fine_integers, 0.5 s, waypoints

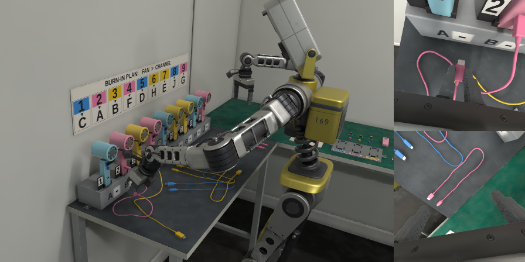R 405 -358 226, 0 0 -100, 83 -55 0, 110. L 488 434 61, 49 -1 -87, -2 -100 0, 16. Base. Camera -254 1376 808, 43 -82 -39, -87 -49 6
40471,-35759,22614,-27630,-14882,12,11000,48839,43389,6107,30363,-369,7920,1578,0,0,0

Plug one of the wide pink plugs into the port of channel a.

40488,-35766,22615,-27630,-14881,10,11000,51921,43678,4787,30510,561,7957,2,11,2,-3
